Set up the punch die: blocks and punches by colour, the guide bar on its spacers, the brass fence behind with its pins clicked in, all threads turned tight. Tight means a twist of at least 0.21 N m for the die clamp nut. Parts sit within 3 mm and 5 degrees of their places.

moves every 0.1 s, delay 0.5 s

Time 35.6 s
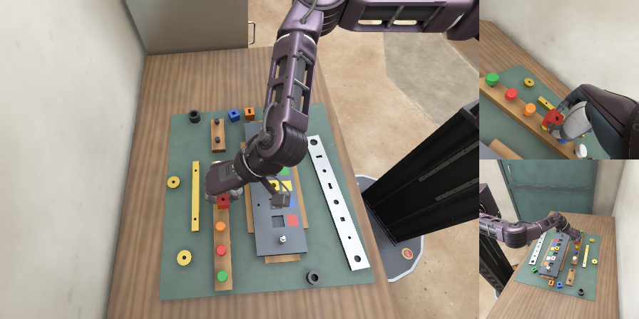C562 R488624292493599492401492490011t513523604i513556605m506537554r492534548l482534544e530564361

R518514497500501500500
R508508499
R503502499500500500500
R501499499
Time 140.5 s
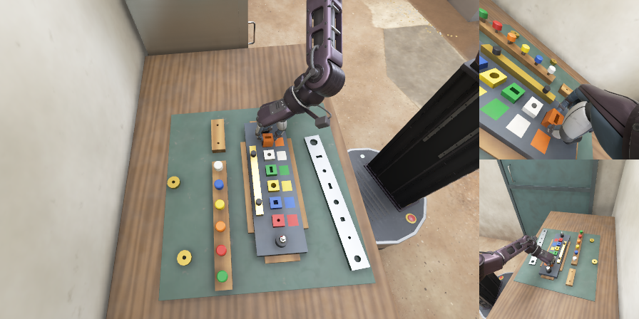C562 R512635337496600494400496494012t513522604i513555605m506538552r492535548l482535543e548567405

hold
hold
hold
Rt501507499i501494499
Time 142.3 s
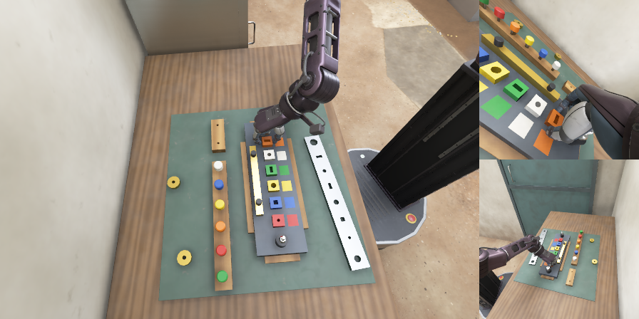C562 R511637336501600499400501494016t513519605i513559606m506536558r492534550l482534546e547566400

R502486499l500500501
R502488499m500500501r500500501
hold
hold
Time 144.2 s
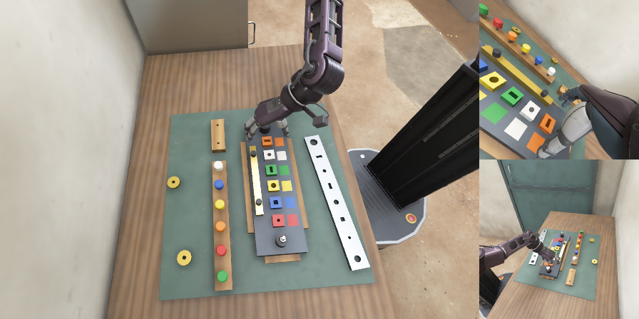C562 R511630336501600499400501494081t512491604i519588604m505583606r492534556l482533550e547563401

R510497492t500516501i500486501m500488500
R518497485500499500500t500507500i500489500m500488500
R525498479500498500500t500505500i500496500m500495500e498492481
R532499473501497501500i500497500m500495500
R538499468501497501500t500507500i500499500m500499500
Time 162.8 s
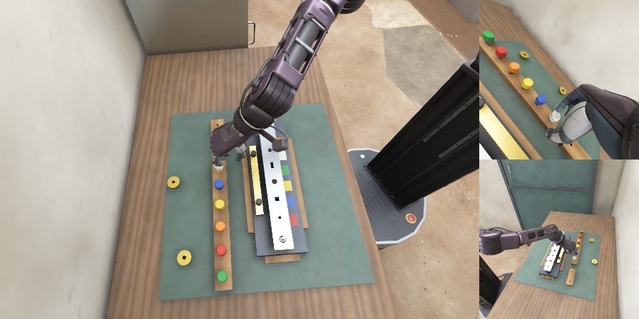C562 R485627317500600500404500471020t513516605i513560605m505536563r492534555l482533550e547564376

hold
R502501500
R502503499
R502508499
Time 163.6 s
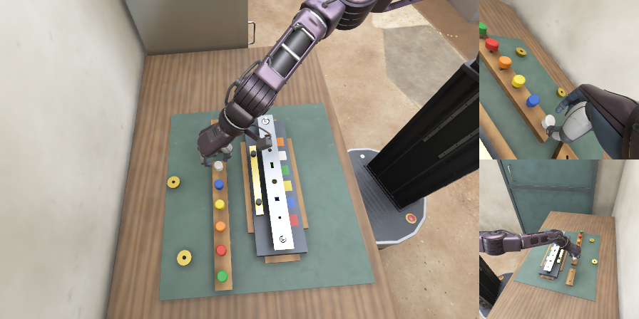C562 R480630318500600500406500467016t513520604i513559606m505536562r492534555l483533550e548569372

hold
Rt500505500i500494499
hold
Ri500495500
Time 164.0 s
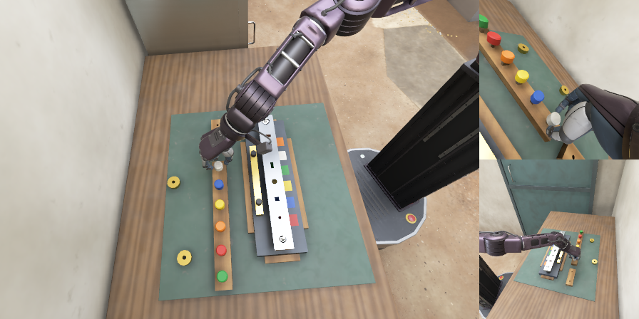C562 R480635318500600500406500467016t513519604i513559606m505536562r492534555l483533550e549571371

Rt500501500i499500500
Rt500503499i500497499l500500499
Rt501507498i501492497m500500498r500500498l500500498
Rt501511497i502488496m500500497
Ri502490497r500500497l500500498
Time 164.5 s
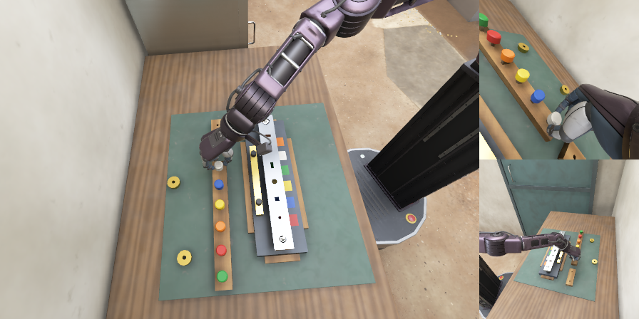C562 R480635318500600500406500467011t513522604i513555605m505536562r492534555l483533550e549572371

R501498499i502490497m500500497l501500498
R501495499r500500498
R502490499m500500497r500500498l500500498
R502485500r500500498l500500498
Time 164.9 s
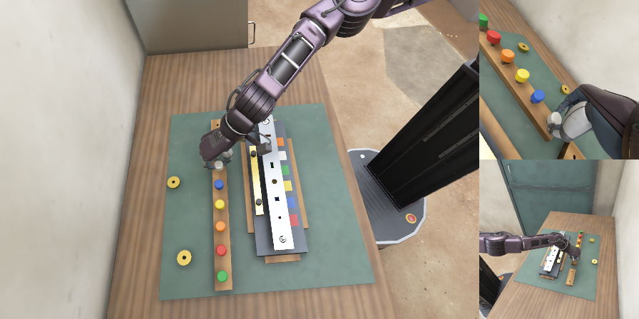C562 R480635318500600500406500467009t513524604i513554605m505536562r492534555l482533550e549572371

R505480501
R510476502m500500498r500500498l500500498
R520473505
R533474509
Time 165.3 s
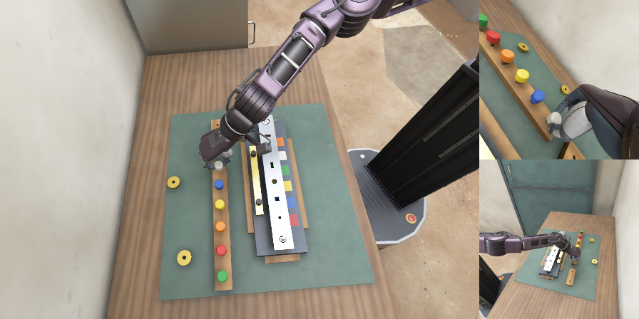C562 R480635318500600500406500467008t513524604i514553605m505537558r492534552l483533547e549571371

R544479513m500501498r500501498l500501499
R550485514e499478536
R548492513e501484529
R542497511e502489523
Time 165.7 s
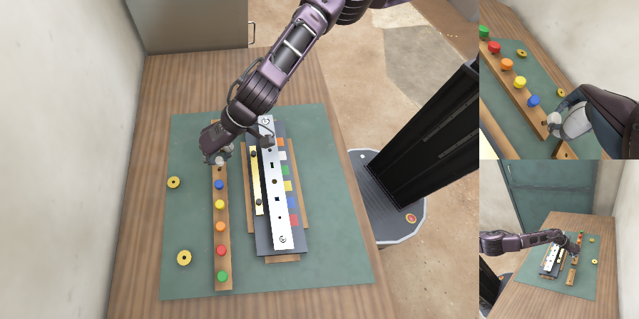C562 R482627318500600500405500467008t513524604i514553605m505536556r492533550l482533545e548566375

R532500508
R523502505r499501499l500501499
R514502503
hold
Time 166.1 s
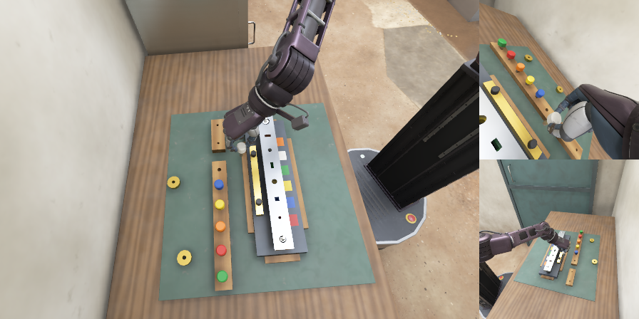C562 R497619323499600500406499467009t513524604i514553605m505537554r492534548l482534544e546556390

hold
hold
R501502499500500498500
R501504499501500496500
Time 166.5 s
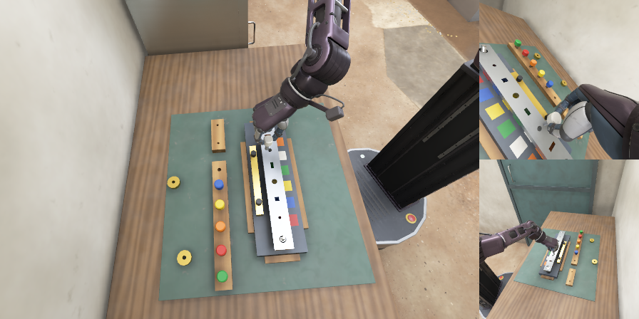C562 R511619326499600500405499467009t513524604i514553605m505538553r492535547l482534543e547553397

R500505499
R501505499
R501505499
R502506500
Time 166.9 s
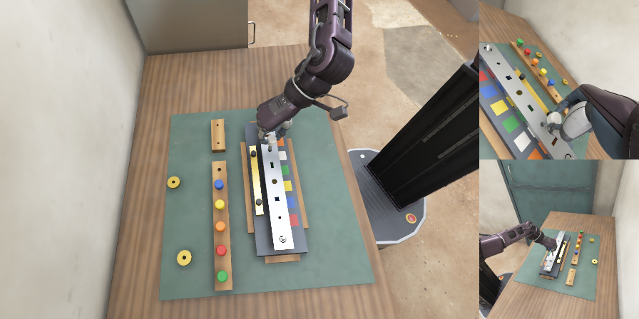C562 R512619326500600500405500467009t513524604i514553605m505538553r491535547l482535543e547553398

R502508500
R501509500
R501509499
R501507499
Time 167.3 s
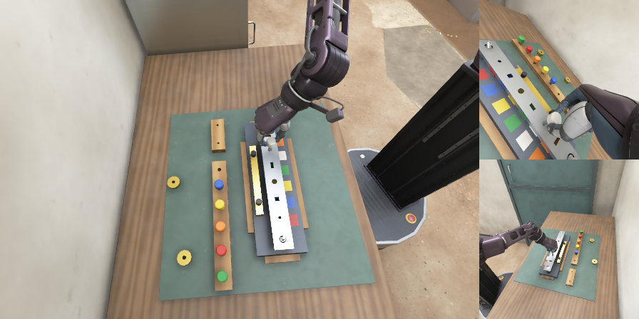C562 R512621326503600501406504467009t513524604i514553605m505538553r491535547l482535543e547554397

R502505499
R502504500
R501504500
R501503500
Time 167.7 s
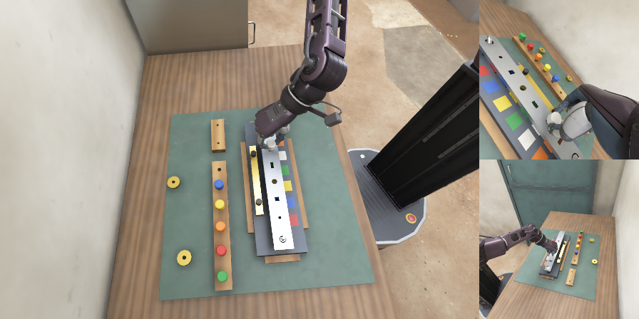C562 R512624326503600501406504467009t513524604i514553605m505538553r491535547l482535543e547556396

hold
hold
R501500500t501508498i500493498r500501500
Rt500503499i500498499
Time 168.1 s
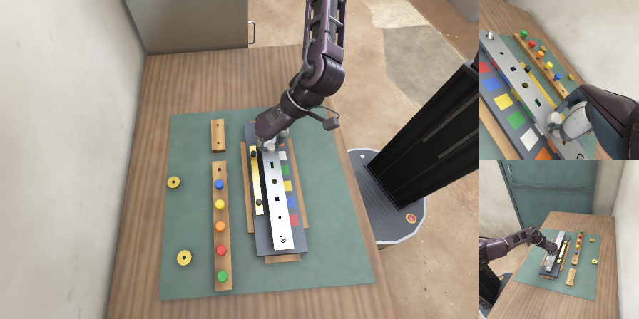C562 R512627326503600501406503467009t513524604i514553605m505538553r491535547l482535543e547558396

Rt500499500i500501500r500499500
Rt500497500i501503500r500499500
Rt500497500
hold
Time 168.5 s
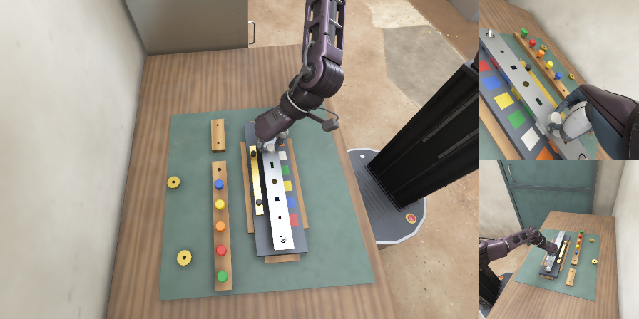C562 R512628326503600501406504467009t513524604i514553605m505538553r491535547l482535543e546559396

Rt500498500i500502500m500499503r500500501l500499502
Ri499502500m500500505r500499505l500499503
Ri499502501m500500505r500499504l501498505
R501496499i499502501m500500505l500500503
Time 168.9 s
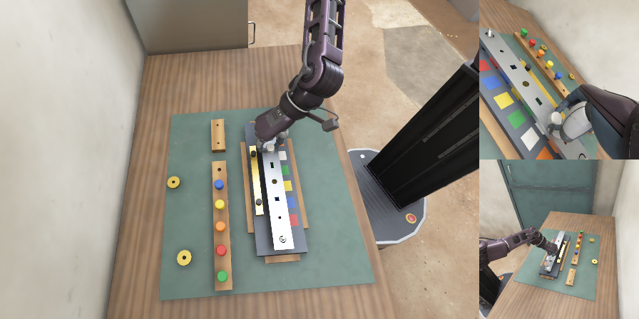C562 R512628326503600501406503467011t513523604i513555605m505538553r491535547l482535543e546559396

R501493499m500499504r500501503l500500502
R502489499t500499501m500500502r500501503l500500501
R502485500m500500502l500500501e501488503
R502480500r500500502l500500501
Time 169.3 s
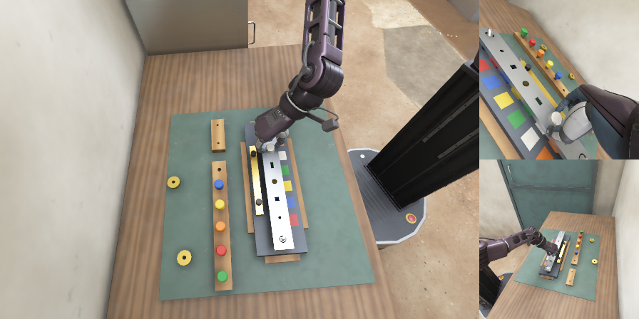C562 R512628326503600501406504467015t512520604i513558605m505537557r491534550l481534545e546559396

R501479499
R501486499l501500501
Rr500499501
hold
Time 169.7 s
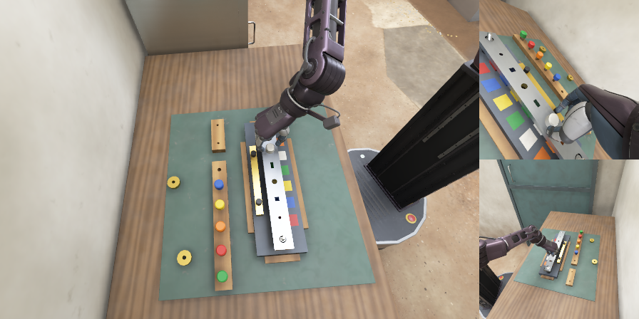C562 R512625326503600501406503467017t512519604i513560606m505536561r491535553l481534548e547558396

hold
Rt500499500i500502500m500500501
R502499499t500493501i501509501m499501510l500499501
Rt500483501i503519501m499508527
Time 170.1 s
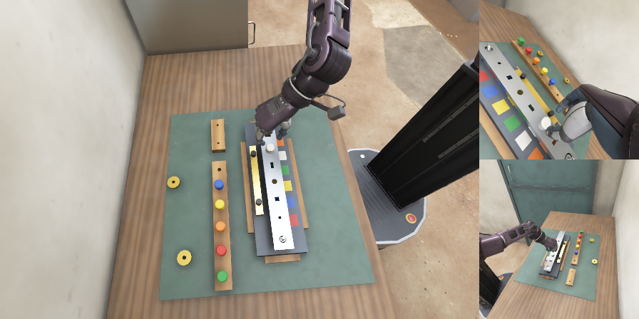C562 R512619326503600501406503467017t512519605i513560606m505536562r491534555l482534549e547553397

Rt500475499i505521500m498532539
Rt501478498i504519498m500550532
Rt500486497i504512497m501540515
Ri503506498m501526502
Rt500497499
hold
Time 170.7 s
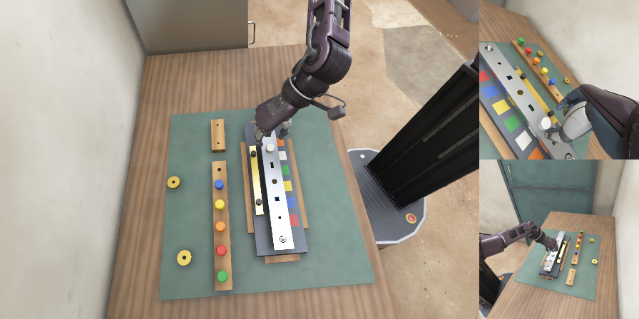C562 R512619326503600501406504467029t512512606i514569607m504537574r492533556l482533550e547553397

hold
B503503502
B510511506
B519520511
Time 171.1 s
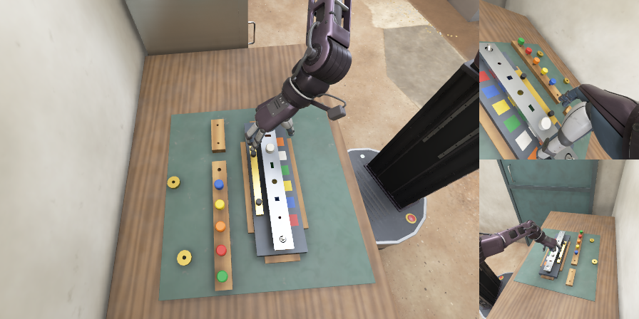C562 R512619326503600501406504467081t512491603i519587605m505584605r492533556l482533550e547553397

B527529516
B534537520
B539542523
B542545525
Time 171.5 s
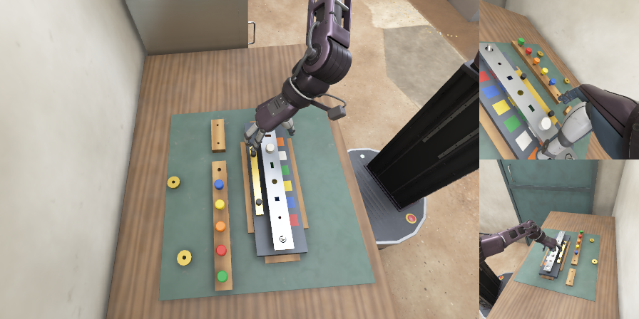C562 R512619326503600501406503467081t513489603i520586605m505589605r492533556l482533550e547553396

B543546525
B543546525
B540543524
B535538521
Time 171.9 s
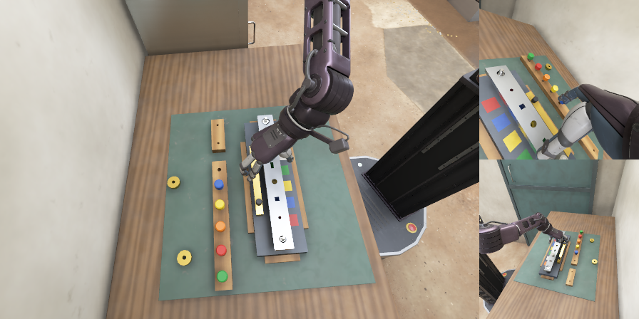C562 R509619304503600501407503463081t513489603i520586605m505589605r492533556l482533550e540553376

B528530517
B522523513
B513514508
hold
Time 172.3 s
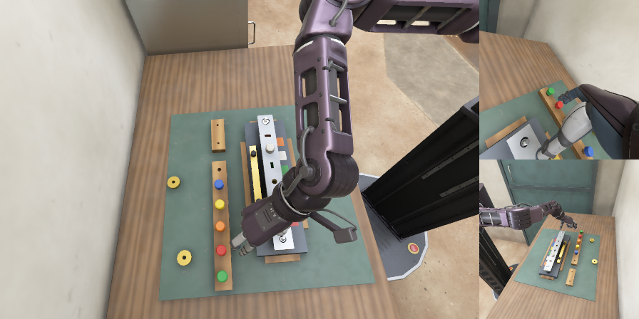C562 R505619267503600501410504456081t513489603i520586605m505589605r492533556l482533550e531553342

hold
hold
hold
hold
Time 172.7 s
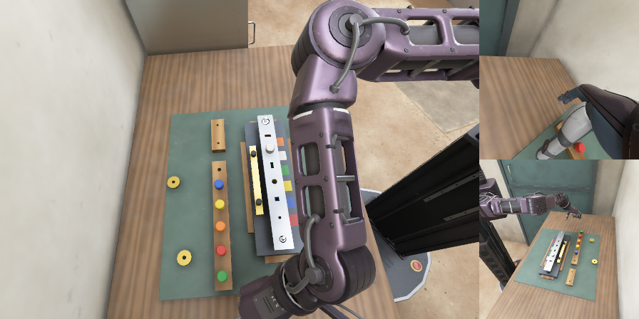C562 R504619241503600502413504451081t513489603i520586605m505589605r492533556l482533550e526553317

hold
hold
hold
hold
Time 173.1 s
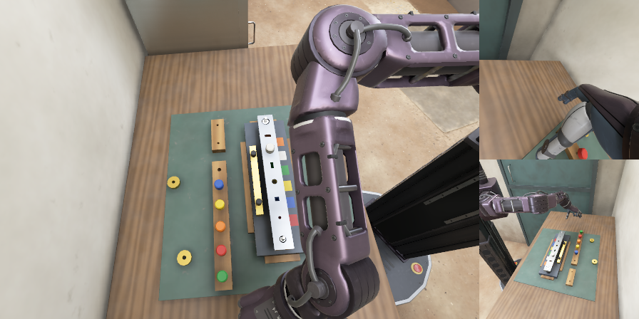C562 R504619239503600501413503451081t513489603i520586605m505589605r492533556l482533550e526553315

hold
hold
hold
hold
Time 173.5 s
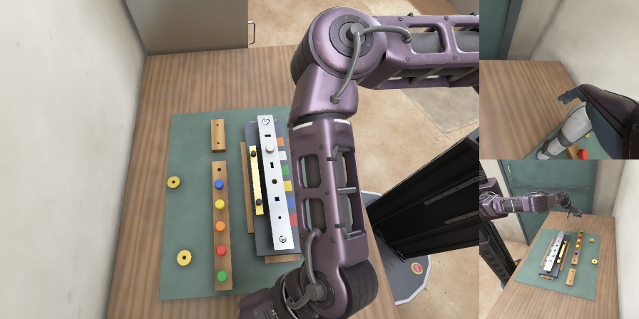C562 R504619239503600502413504451081t513489603i520586605m505589605r492533556l482533550e526553315

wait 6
R498499505t500512501i500495500m500492500
R493498511t500517501i500489500m500487500
R486497520t500515501m500487501
R480497527500499501500t500513500m500487500
R473498535t500507500i500493499m500488500
R469499541t500506500i500491500m500495500e502499537
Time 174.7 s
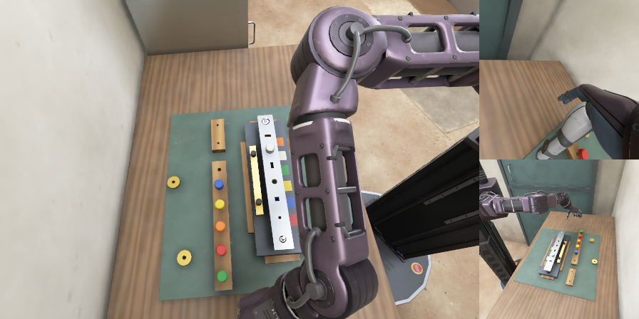C562 R504619239503600502413504451081t513489603i520586605m505589605r492533556l482533550e526553315

R467500544500499500500i500495500m500495500e503501536
R466501545500499501500t500499500m501500500e504504534
R466503545499499501500t500504500i500499500m500497500r500500499e505505532
R465504545500499501500t500499500i501500500m501500500r500501500e506504528
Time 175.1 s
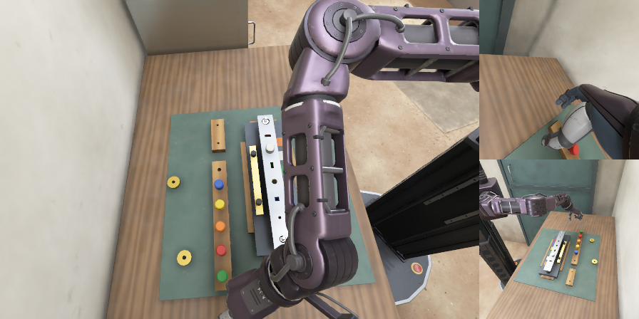C562 R498618246503600502413503451056t513507605i520575606m505575605r492533556l482533550e525553322

R465505545500498501500t500504500i500497500m500497500r500500499
R466507545t500499500i500500499m500499500r500500501
R467510544500499501500t499500500i500498500
R467512543500499501500t500499500
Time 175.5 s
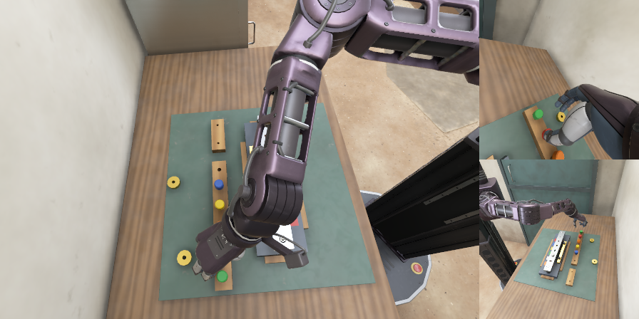C562 R485618264502600501414503449043t513512604i520568605m505567605r492533556l482533550e527554337

R468515542500499501500
R469518542500499501500
R473522536
R479523528500499501500
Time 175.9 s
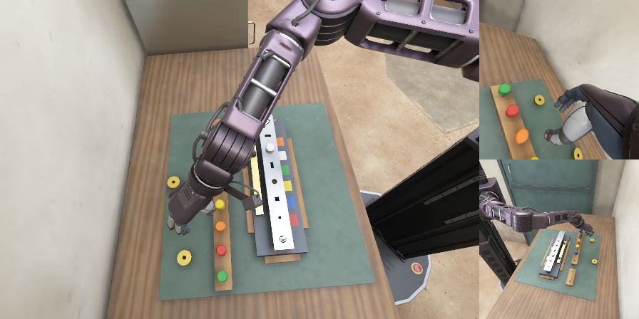C562 R471621283502600501415502447040t513514605i520566605m505565605r492534555l482533550e529557347

R487522518
R494518509
R498510503
R501503500
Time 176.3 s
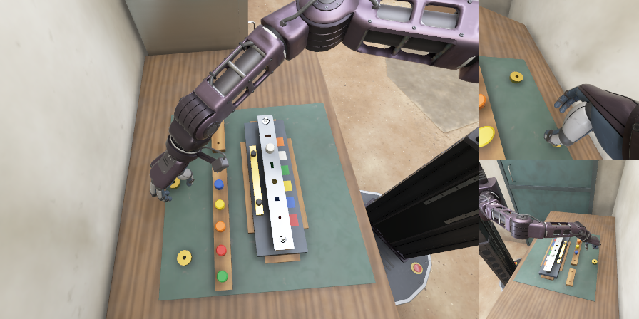C562 R458627301501600500416501446040t513513605i520566605m505565605r492534556l482533550e530563349

R502500500500500501500
hold
hold
R501503499
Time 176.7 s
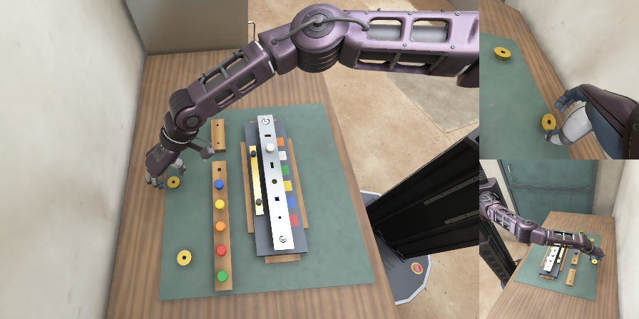C562 R451636310501600500416500446040t513513605i520566605m505565605r492534556l482533550e529571345

R501507499
R502512499
R502513499
R502509500
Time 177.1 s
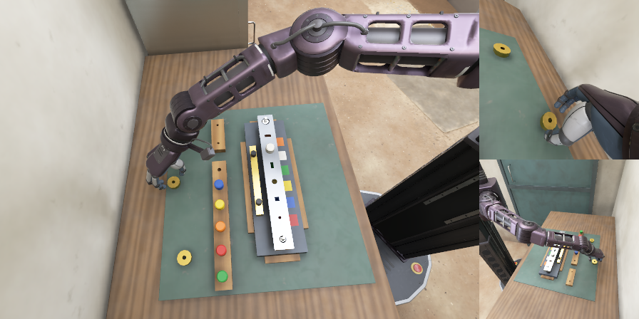C562 R451638311500600500416500446040t513513605i520566605m505565605r492534556l482533550e529572345

hold
hold
Rt500505500i500495500m500495500
hold
